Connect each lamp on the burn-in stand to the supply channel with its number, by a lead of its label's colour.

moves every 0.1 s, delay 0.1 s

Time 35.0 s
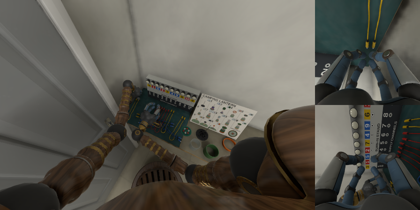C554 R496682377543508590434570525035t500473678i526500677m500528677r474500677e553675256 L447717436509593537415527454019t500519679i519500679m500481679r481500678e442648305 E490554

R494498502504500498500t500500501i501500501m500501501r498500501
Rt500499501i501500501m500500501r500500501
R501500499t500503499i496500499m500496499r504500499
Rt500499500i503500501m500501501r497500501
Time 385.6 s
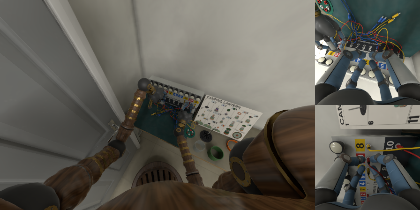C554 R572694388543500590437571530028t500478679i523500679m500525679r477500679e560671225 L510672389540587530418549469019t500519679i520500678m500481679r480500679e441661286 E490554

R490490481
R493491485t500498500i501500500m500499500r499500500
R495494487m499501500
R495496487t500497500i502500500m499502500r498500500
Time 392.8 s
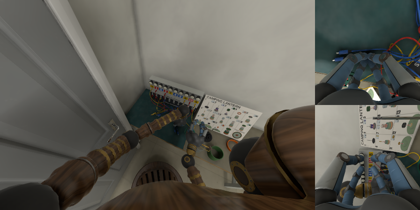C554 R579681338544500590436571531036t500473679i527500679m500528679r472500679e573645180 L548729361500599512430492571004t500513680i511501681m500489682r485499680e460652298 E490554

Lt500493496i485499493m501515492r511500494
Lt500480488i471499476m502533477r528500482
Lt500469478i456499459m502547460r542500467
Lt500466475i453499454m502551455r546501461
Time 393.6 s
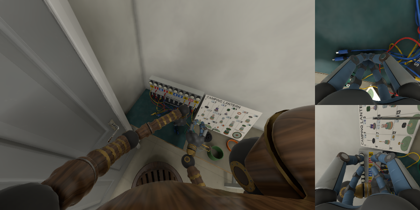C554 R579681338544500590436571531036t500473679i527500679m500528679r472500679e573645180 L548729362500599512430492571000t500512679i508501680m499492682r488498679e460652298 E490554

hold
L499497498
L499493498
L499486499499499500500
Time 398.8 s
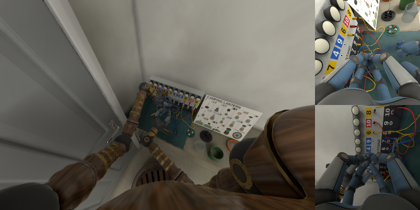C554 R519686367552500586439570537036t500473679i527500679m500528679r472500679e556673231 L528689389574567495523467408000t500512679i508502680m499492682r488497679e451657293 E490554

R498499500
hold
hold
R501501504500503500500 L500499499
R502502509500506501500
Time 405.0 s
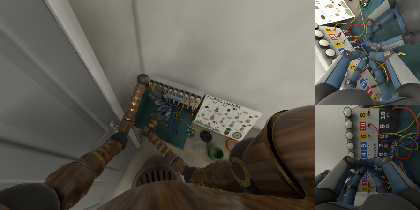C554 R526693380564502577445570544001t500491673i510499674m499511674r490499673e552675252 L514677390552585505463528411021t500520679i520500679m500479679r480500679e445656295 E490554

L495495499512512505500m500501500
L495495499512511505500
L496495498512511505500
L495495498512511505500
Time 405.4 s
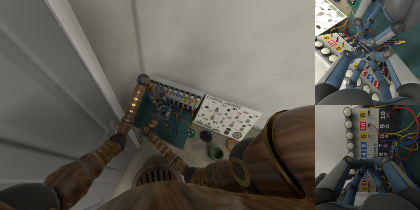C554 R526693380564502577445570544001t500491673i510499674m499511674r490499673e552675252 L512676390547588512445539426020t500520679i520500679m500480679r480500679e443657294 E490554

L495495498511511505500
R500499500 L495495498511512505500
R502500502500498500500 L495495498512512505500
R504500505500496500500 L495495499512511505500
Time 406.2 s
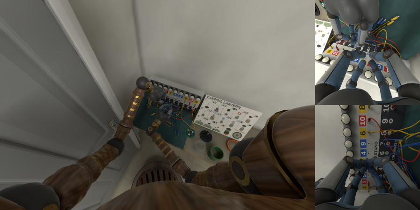C554 R529693387555501584441571538001t500491673i510499674m499511674r490499673e553675247 L507672390541587528420548465020t500520679i520500679m500480679r480500679e439660288 E490554

R515502524501491500500 L499498499502502501500
R514503524500493500500
R511502520500495500500
R508502516
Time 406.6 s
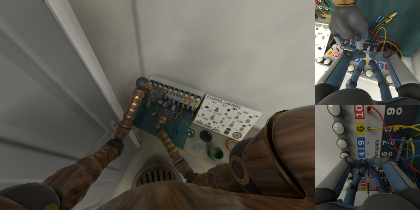C554 R535694398545500590436571531001t500491673i510499674m499511674r490499673e554675245 L507672390540587529418548469020t500520679i520500679m500480679r480500679e438661288 E490554

R506501510
R503500506
R502499503
hold
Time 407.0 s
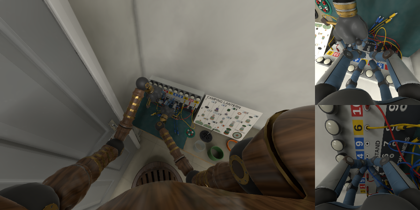C554 R537695402543500590436571531001t500491673i510499674m499511674r490499673e554675248 L507672390540587529418548469020t500520679i520500679m500480679r480500679e439661288 E490554

R500499499
hold
R500499499
R502500502
R504500505
R505499507
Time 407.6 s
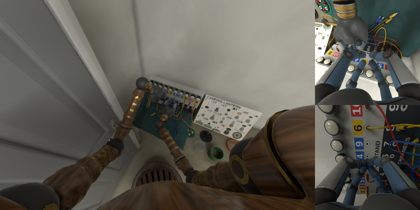C554 R537695403543500590436570531001t500491673i510499674m499511674r490499673e554675248 L507672390540587529418548469020t500520679i520500679m500480679r480500679e439661288 E490554

R504500507
R503500506
R503499506
R504497507
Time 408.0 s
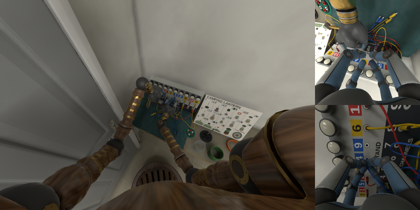C554 R539696406543500590436570531001t500491673i510499674m499511674r490499673e554675251 L507672390540587529418548469020t500520679i520500679m500480679r480500679e439661288 E490554

R506497508
R507496509
R508496510
hold
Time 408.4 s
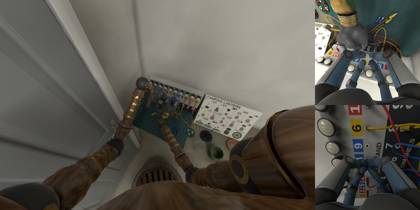C554 R540695409543500590436571530000t500491673i510499674m499511674r490499673e555675253 L507672390540587529418548469020t500520679i520500679m500480679r480500679e439661288 E490554

hold
R502498503
R500499500
R499500499
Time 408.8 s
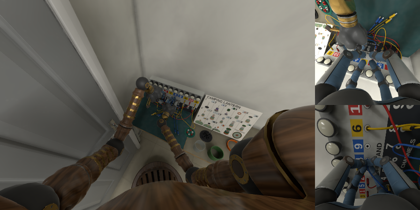C554 R540695408543501590436571530001t500491674i510498674m499511674r490498673e555675253 L507672391540587529418548469020t500520679i520500679m500480679r480500679e439661288 E490554

R499499498i480502486
Rt500506496i487502491m501486491r512502492
Rt500495502i501502500m501500500r498502501
Rt500488505i512502505m501511504r488502505
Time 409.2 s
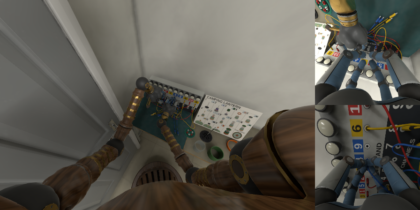C554 R540695407543500590436570531001t500490674i510498674m499511674r490499673e554675252 L507672390540587529418548469020t500520679i520500679m500480679r480500679e439661288 E490554

Rt500487505i513502505m501512505r487502506
Ri512501504m500511504r488501505
Rt500497501i505500502m500505502r495500502
Ri501500500m500501500r499500500
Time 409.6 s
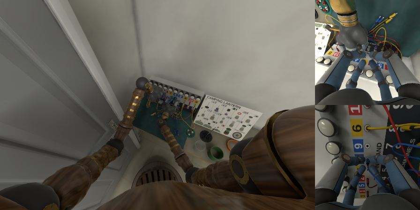C554 R540695407543500590436570531026t500477679i523500679m500523679r477500679e554675252 L507672390540587529418548469020t500520679i520500679m500480679r480500679e439661288 E490554

R499499498i499500500
R498498494
R495497490
R492494484
R490491479
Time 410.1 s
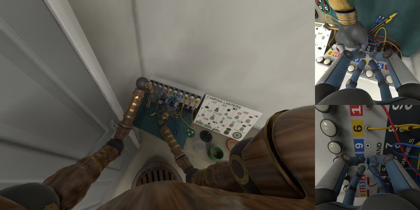C554 R539695405543500590436570531027t500477679i523500679m500523679r477500679e554675250 L507672390540587529418548469020t500520679i520500679m500480679r480500679e439661287 E490554

R491490480
R493491485
R496495492
hold
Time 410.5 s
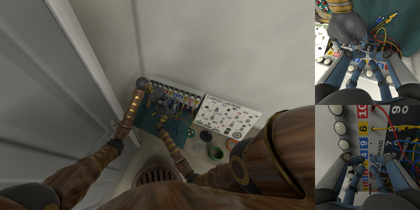C554 R535691398543501590436570530027t500477679i523500679m500523679r477500679e554675244 L507672390540587529418548469020t500520679i520500679m500480679r480500679e439661288 E490554

hold
hold
L499499498
R498499499 L498499499 B499499500
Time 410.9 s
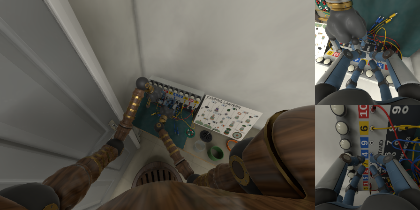C554 R535691397543500590436570531027t500477679i523500679m500523679r477500679e554675243 L507672390540587529418548468020t500520679i520500679m500480679r480500679e439661288 E490554

R496499501 L496499501 B498497500
R494499502 L493499502 B496494500
R492499503 L492500503 B494492500
R490499504 L491500504 B492490500
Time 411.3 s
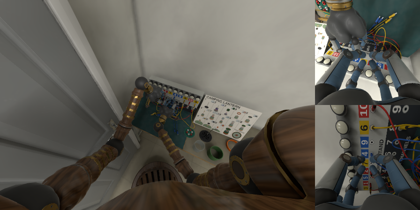C554 R534691398543500590436571531027t500477679i523500679m500523679r477500679e555675245 L505672391540587529418548468020t500520679i520500679m500480679r480500679e439661288 E490554

R489499505 L489498504 B492489500
R489499505 L488498505 B492489500
R488499505 L487500506 B492489500
R487500505 L487500505 B492489500
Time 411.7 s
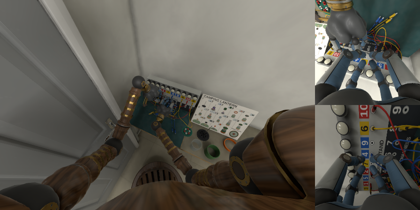C554 R528691401544500590436570531027t500477679i523500679m500523679r477500679e554675251 L500671393540587529418548469020t500520679i520500679m500480679r480500679e436660289 E490554

R488499505 L489499504 B492490500
R491499503 L491499503 B493492500
R493499502 L492499502 B495494500
R494499502 L494499501 B497495500
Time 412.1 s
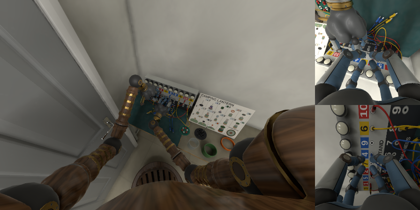C554 R523691403544500590436570531027t500477679i523500679m500523679r477500679e553675255 L495672396540587529418548468020t500520679i520500679m500480679r480500679e435660289 E490554

hold
hold
L499499499
hold
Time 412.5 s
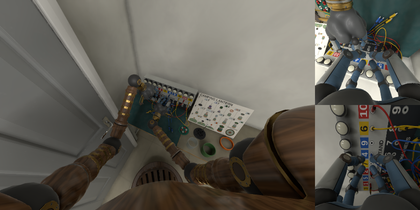C554 R522691404543500590436570531027t500477679i523500679m500523679r477500679e553675257 L494672396540587529418548468020t500520679i520500679m500480679r480500679e434659289 E490554

hold
hold
hold
hold
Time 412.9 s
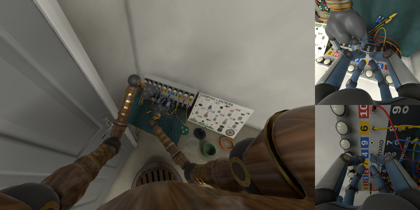C554 R522691403543500590436571531027t500477679i523500679m500523679r477500679e553675257 L494672396540587529418548469020t500520679i520500679m500480679r480500679e434660289 E490554

R500499498
R498498493t500499500i502500500m500502500r498500500
R496497486t500498500i503500500m500503500
R494496477t500497500i503500500m500503500r497500500
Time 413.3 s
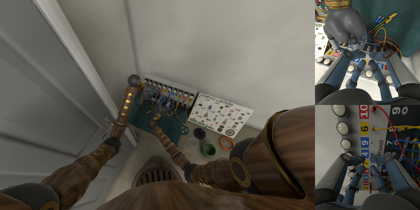C554 R522690402543500590436570531028t500476679i524500679m500524679r476500679e553675256 L494672396540587529418548468020t500520679i520500679m500480679r480500679e434660289 E490554

R492495468
R490493460t500498500i503500500m500502500r497500500 L500502499499498501500
R491492455i502500500m500502500 L500505499499496502500
R498492456t500499500 L500509499498493503500
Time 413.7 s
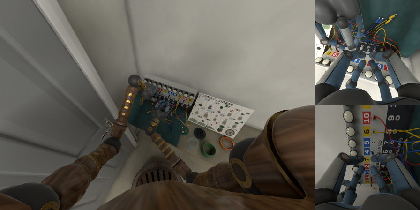C554 R518688387543501590436571530034t500473679i527500679m500527679r473500679e554675246 L494673396539588529419547466020t500520679i520500679m500480679r480500679e435659289 E490554

R507491458501500499500 L499514499496490505500
R519490461 L500518499495487506500
R526491465 L500520500494485507500
R528492471 L500521500494485508500
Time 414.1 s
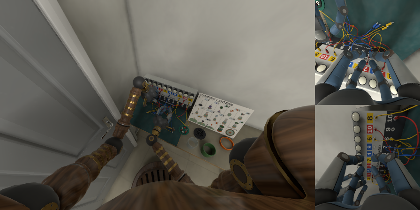C554 R523684369543501590436571530035t500473679i528500679m500528679r472500679e558672228 L493680396527592528422539450020t500520679i520500679m500480679r480500679e437660290 E490554

R526493476 L500522501494485508500
R520494483 L499522500494485507500
R513496489 L499522500494485507500
R506498494 L499522500494484508500
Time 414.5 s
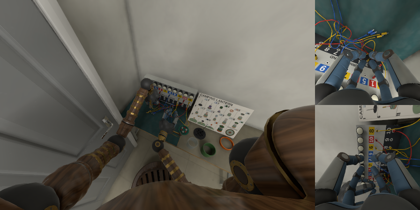C554 R533681360543500590436571530035t500473679i528500679m500528679r472500679e562667213 L492690397511597523433524430020t500520679i520500679m500480679r480500679e440658293 E490554

L500521500494484508500
L499521500494485507500
L499521501495485507500
L499522501495485507500
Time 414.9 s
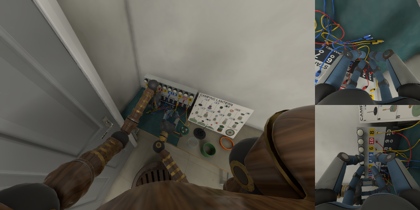C554 R534681359543500590436571530035t500473679i528500679m500528679r472500679e563666211 L491700397495599514450510414020t500520679i520500679m500480679r480500679e445655297 E490554

L499522500494485507500
L499521500493486508500
L500520500492487508500
L500518500493489507500
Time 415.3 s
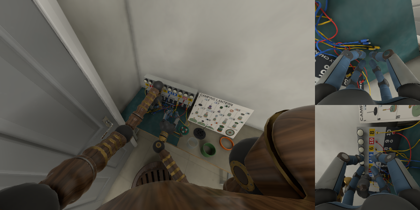C554 R534681359543500590436571531035t500473679i528500679m500528679r472500679e563666211 L490711397481598501470495405020t500520679i520500679m500480679r480500679e452648304 E490554

L500515500494491505500
L500510500495494504500
L500505499497497503500
L500502499499499501500
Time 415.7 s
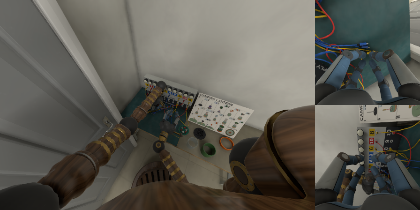C554 R534681359543500590436571531035t500473679i528500679m500528679r472500679e563666211 L490717397473596489483484403020t500520679i520500679m500480679r480500679e460639312 E490554

hold
hold
hold
hold
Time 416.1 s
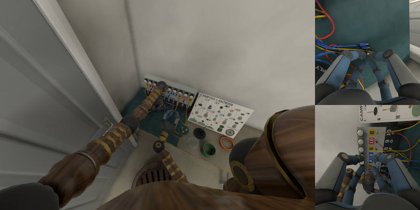C554 R534681359543500590436571531035t500473679i528500679m500528679r472500679e563666211 L490717397473596489483484403020t500520679i520500679m500480679r480500679e461638314 E490554

L500503495498499500500
L500507490497499501500
L501512485495499502500
L502516481494499503500
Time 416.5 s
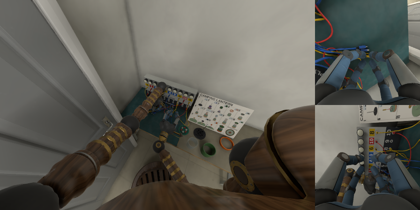C554 R534681359543500590436571531035t500473679i528500679m500528679r472500679e563666211 L490720395472595485485480403020t500520679i520500679m500480679r480500679e462637314 E490554

L503516483496499502500
L501514488497499501500
L499510494
L498506499
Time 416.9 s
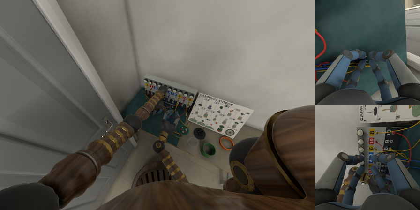C554 R534681359543500590436571531035t500473679i528500679m500528679r472500679e562666211 L491727389469593478487473405020t500520679i520500679m500480679r480500679e465636314 E490554

L497504501
L497503500m500497502
L498503499m500495503
Lm500493504
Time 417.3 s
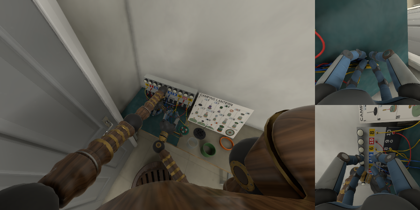C554 R534681359543500590436571531035t500473679i528500679m500528679r472500679e562667211 L491728389470593478487473404014t500520679i520500679m500486676r480500679e466634315 E490554

L498502498m500491505
Lt500497500i497500500m500495504r503500500
Lt500495500i495500500m500498503r505500500
Lt500495500i495500500m500499503r505500500
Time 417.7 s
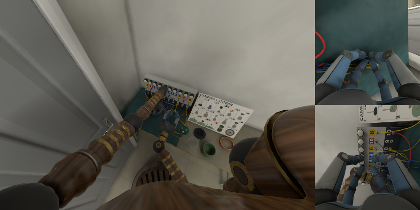C554 R534681360543500590436571531035t500473679i528500679m500528679r472500679e562667211 L491728390470593479487474404012t500518679i519500679m499487676r481500679e467634315 E490554

Lt500495500i494500500m501495503r505500500
Lt500495500i494499499r505500500
Lt500495500i493499499r506500500
Lt500495500i493499499r506500499
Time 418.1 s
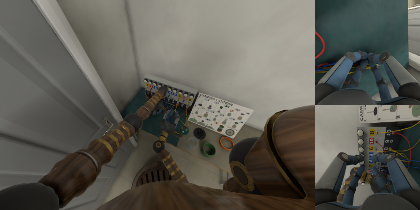C554 R534681360543500590436571531035t500473679i528500679m500528679r472500679e562667211 L491729389470593479487474404005t500512679i515501680m498487677r486500680e467634315 E490554

Lt500494499i492499499r508500499
Lt500496497i494499496m502500500r506500496
Li493499495m502502499r507500495
hold
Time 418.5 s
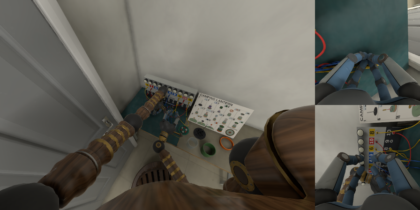C554 R534681360543500590436571531035t500473679i528500679m500528679r472500679e562667212 L491729390470593478487474404004t500511680i513501681m498486677r488500680e467634315 E490554

hold
Lt500496498
Lm502501500
L498498499502500500500i493498496
